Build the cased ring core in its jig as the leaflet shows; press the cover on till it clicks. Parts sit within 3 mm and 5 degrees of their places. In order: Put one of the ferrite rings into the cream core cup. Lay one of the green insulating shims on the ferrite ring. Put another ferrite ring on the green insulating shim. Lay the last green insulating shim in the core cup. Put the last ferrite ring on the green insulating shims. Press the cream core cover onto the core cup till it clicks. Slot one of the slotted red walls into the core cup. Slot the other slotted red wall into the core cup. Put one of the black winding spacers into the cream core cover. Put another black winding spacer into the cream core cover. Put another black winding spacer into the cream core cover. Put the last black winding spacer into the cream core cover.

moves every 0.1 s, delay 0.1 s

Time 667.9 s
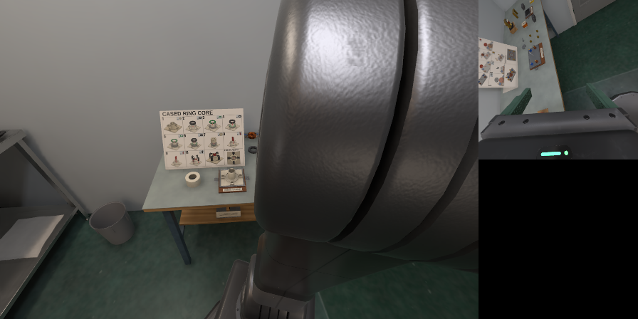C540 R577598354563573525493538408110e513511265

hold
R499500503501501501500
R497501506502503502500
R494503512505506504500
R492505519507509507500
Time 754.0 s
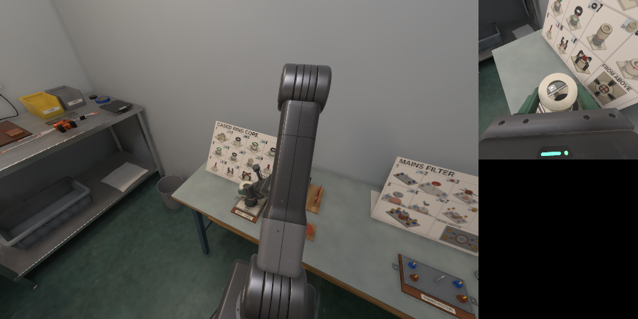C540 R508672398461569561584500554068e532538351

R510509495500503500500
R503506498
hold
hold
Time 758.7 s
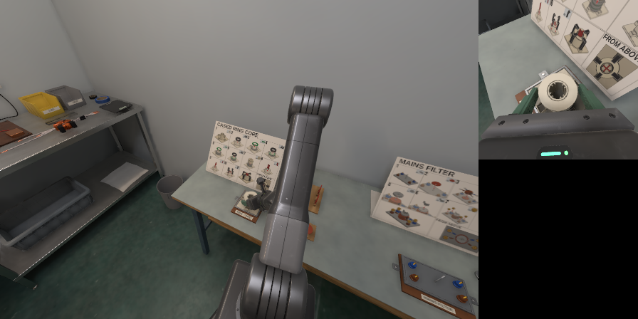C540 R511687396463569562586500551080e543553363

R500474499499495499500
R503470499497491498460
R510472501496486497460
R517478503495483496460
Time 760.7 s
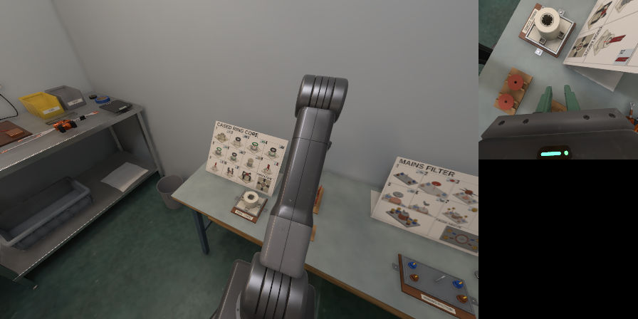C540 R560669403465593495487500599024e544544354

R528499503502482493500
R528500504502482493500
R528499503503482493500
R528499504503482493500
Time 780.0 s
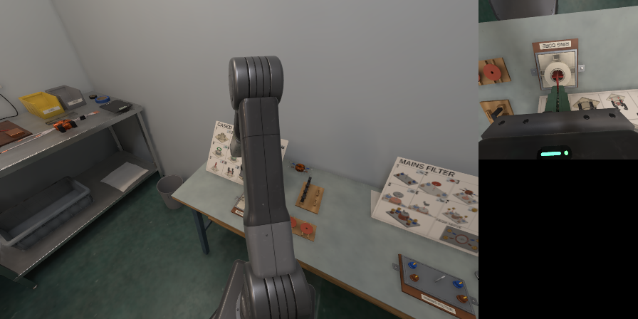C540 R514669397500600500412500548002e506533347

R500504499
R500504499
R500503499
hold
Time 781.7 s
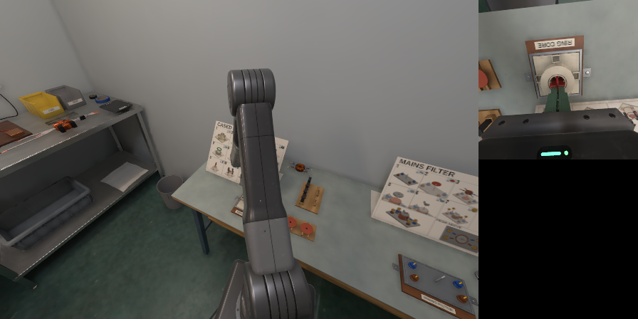C540 R514682397500600500412500548002e504541355

hold
hold
hold
hold
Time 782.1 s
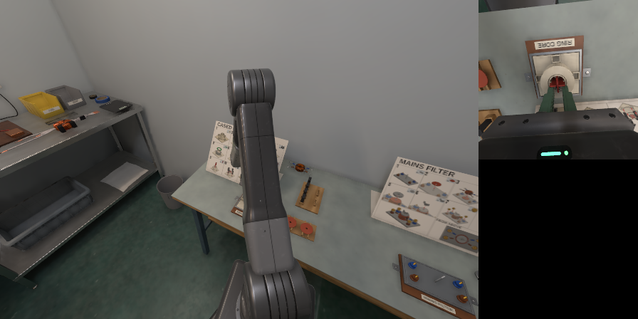C540 R514682397500600500412500548016e504541355

R501491499
R501482499500500500514
R503469499
R506459500
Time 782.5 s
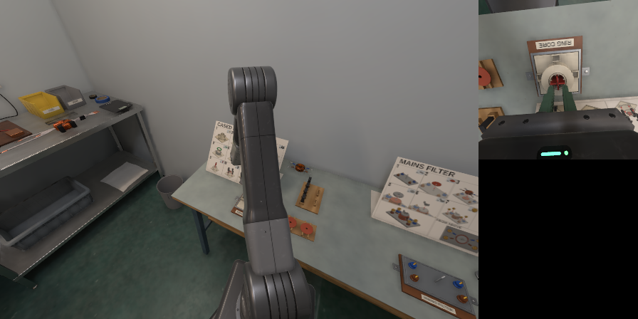C540 R514678397500600500412500548016e505539353

R512455502
R519457503
R526465505
R532474506
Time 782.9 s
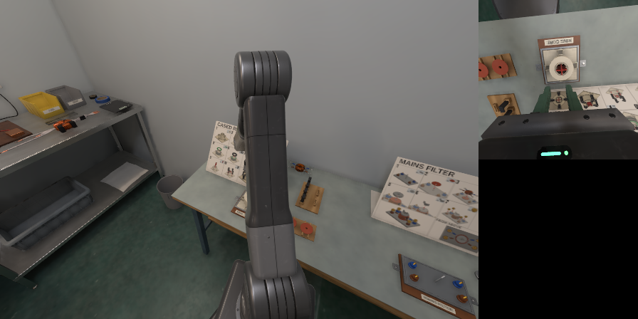C540 R519660399500600500412500547030e509529342

R540484508
R547490509
R551495510
R552498510
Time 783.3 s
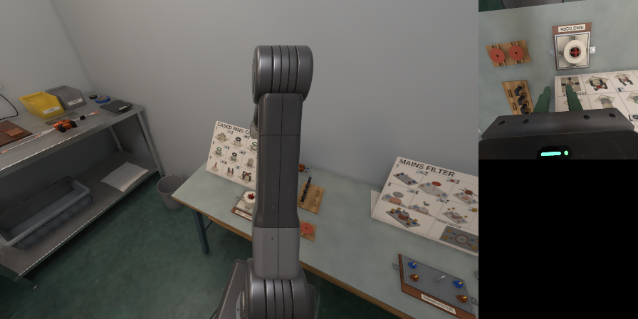C540 R535652402500600500412500548030e518527340

R552500510
R552500510
R551501510
R550503510
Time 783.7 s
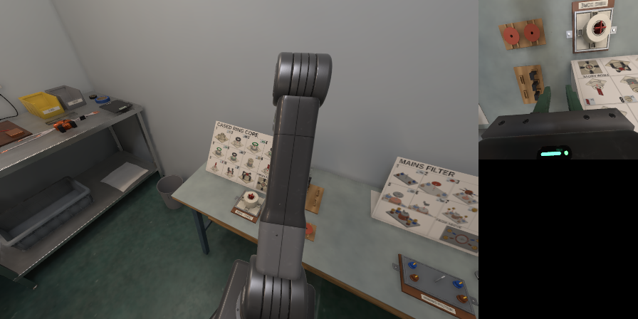C540 R558652407500600500412500547030e529532344

R546510510
R540518508
R532527506
R524533505
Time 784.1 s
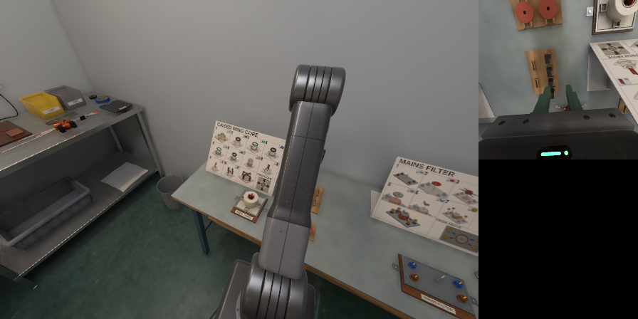C540 R577657411500600500412500547030e540539350

R515537503
R509537501
R504529500
R501519499
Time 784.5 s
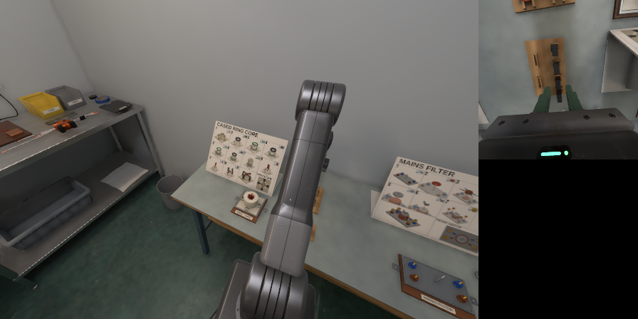C540 R585672413500600500412500547030e546550358

R499508499
R499502499
hold
hold
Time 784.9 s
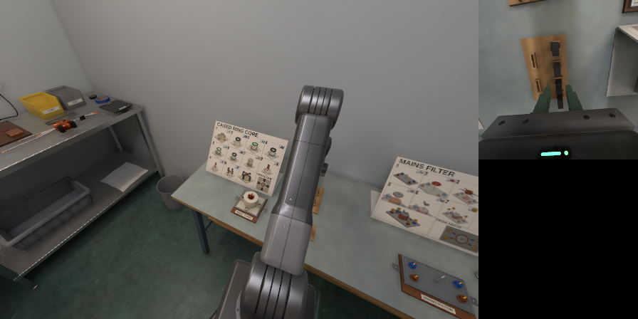C540 R586678413500600500412500548030e547553360

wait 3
R499499500
hold
R499499499
hold
R499500499
R499504499
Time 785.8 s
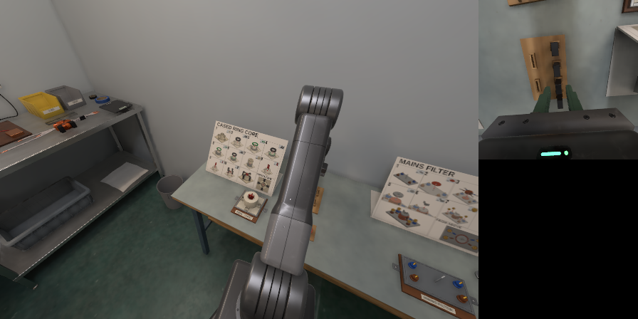C540 R585677413500600500412500548030e547553360

R500509499
R500514499
R500517499
R499514499
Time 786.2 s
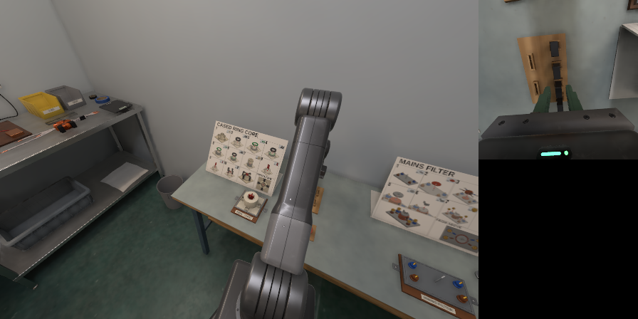C540 R585682413500600500412500548030e548555362

R499509499
R499505499
R500502499
R500500500
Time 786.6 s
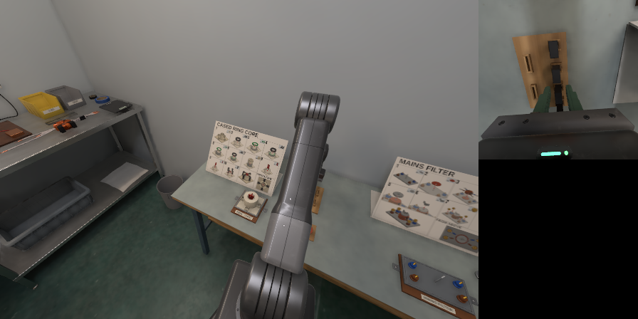C540 R585686413500600500412500548030e549558364

R500500499500500500470
hold
hold
hold
hold
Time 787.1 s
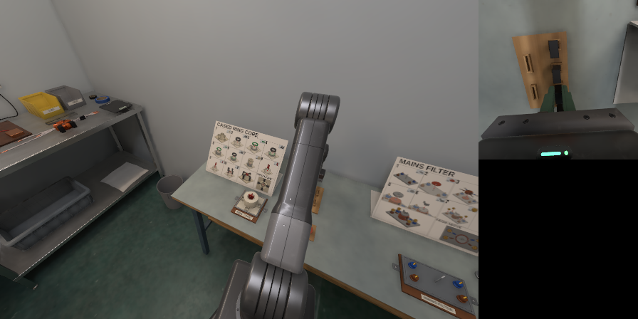C540 R585687413500600500412500547013e549558364

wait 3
R499492500
R499483500
R497471498
R495463497
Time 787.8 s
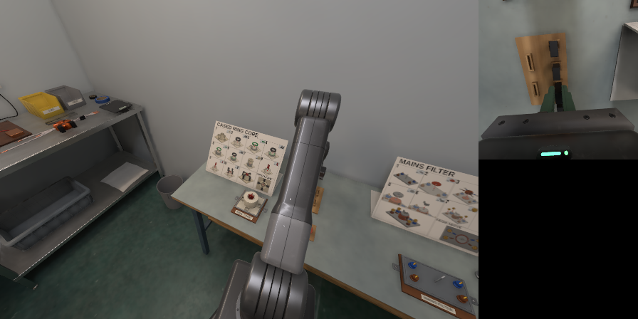C540 R585682413500600500412500548013e548556363

R488461495
R480465492
R470473488
R462480485
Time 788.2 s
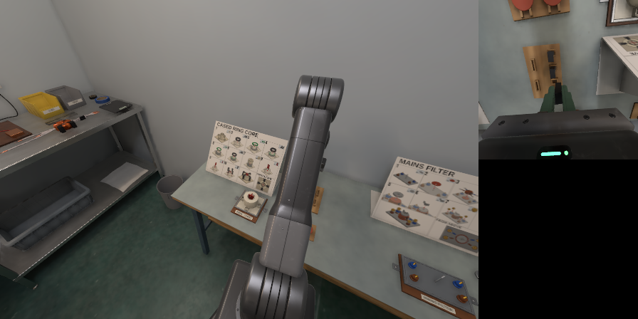C540 R579666411500600500412500548013e543545355

R456488483
R453494482
R452498481
R451499481
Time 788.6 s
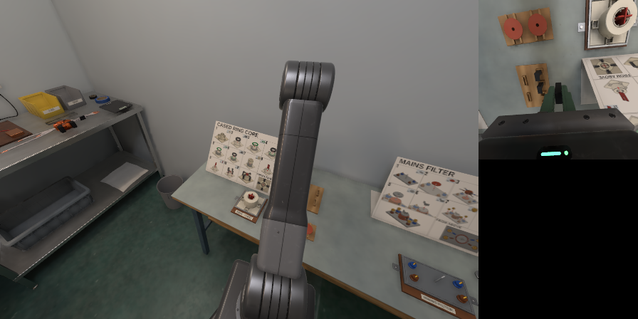C540 R560662404501600500412501548013e532536349

R451499481
R452499481
R452500481
R452500480
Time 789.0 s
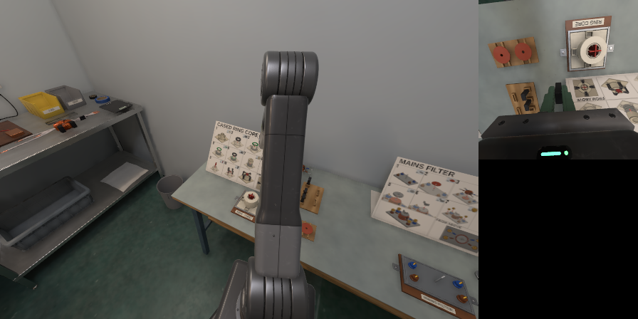C540 R539662396501600500412501548013e521530344

R452500480
R453500481
R454504482
R458508483
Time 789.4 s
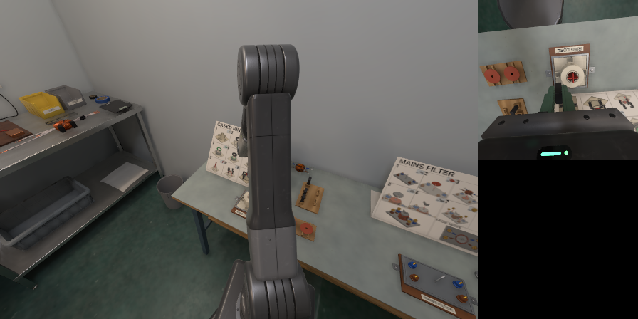C540 R519663388501600500412501548013e510527339

R468513487
R480518491
R491525496
R497530498
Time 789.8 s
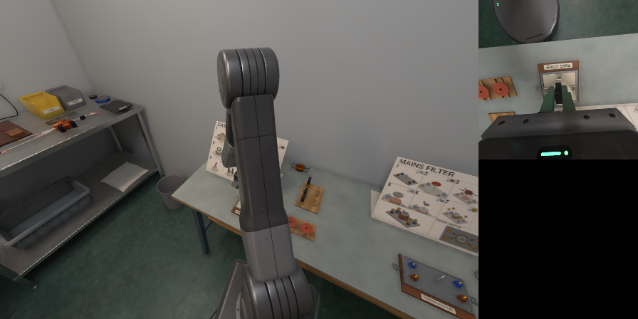C540 R506670383501600500412501548013e501528339

R500525499
R501517499
R501508499
hold
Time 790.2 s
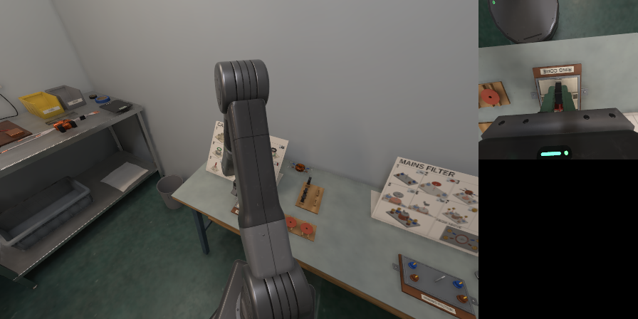C540 R506679383500600499412501548013e499535347

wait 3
R501499498
R502499498
hold
hold
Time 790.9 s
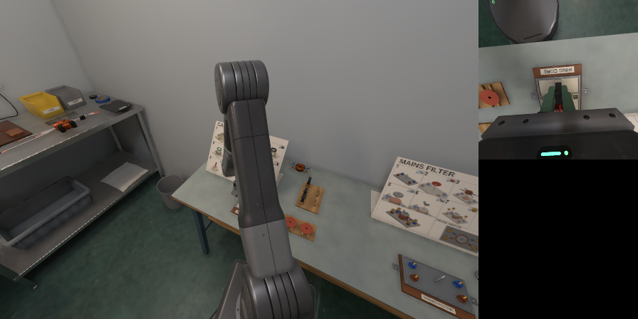C540 R506679383500600500412500548013e499535348

hold
R500501499
R501503500
R501504501
R501504501
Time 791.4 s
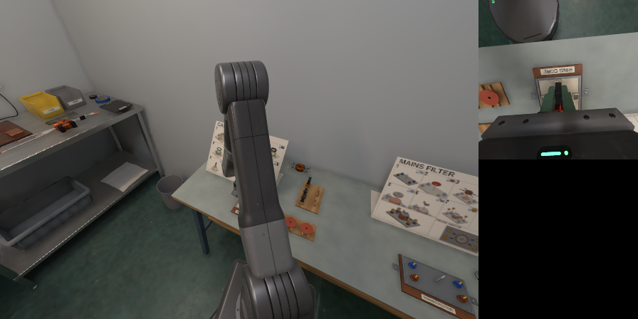C540 R506680383500600500412500548013e499536349

R501505500
R501505499
R500505499
R500505499
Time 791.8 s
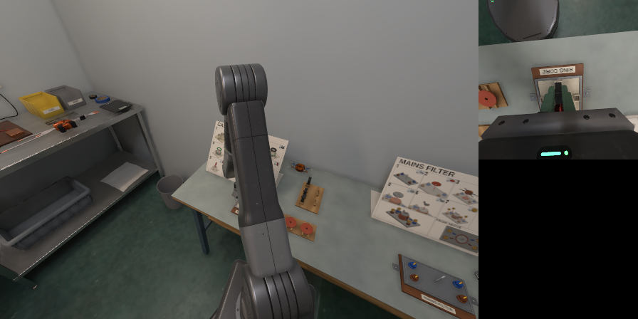C540 R507683384500600500412500548013e498538351

R500506499
R501505499500500500512
hold
hold
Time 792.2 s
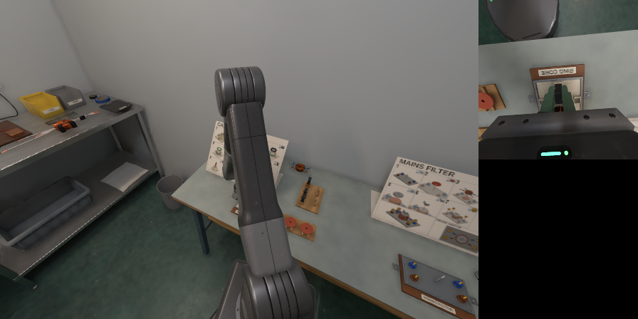C540 R507685384500600500412501548013e498540353

hold
R500499499
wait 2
R500498499
R500492499
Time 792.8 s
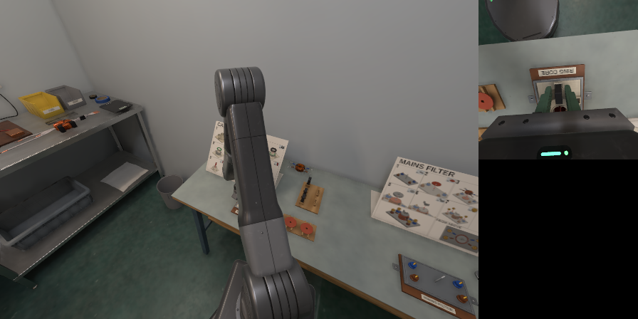C540 R507685384500600500412501548025e498540353

R501485499
R503482499
R507482500500500500505
R519485504
